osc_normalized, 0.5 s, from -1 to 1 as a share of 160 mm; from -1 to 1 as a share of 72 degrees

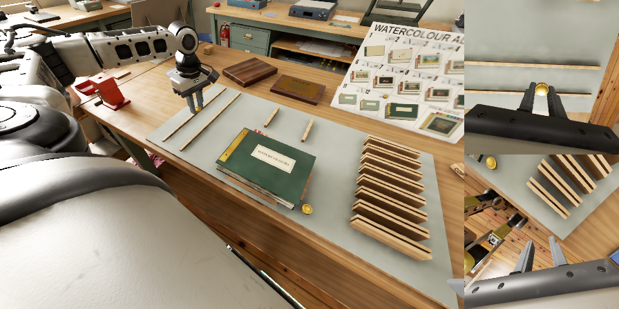R 310 -219 144, 0 0 -100, 86 -51 0, 30. L 405 443 82, 0 0 -100, -100 7 0, 24. Base. Head 38 52. Camera 99 46 437, 49 38 -79, 62 -79 0

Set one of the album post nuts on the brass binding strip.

[0.000, 0.000, 0.000, 0.000, 0.000, 0.000, 0.45, -0.290, -0.620, 0.084, 0.001, -0.002, 0.076, 1.00, 0.000, 0.000, 0.000, 0.000, 0.000]
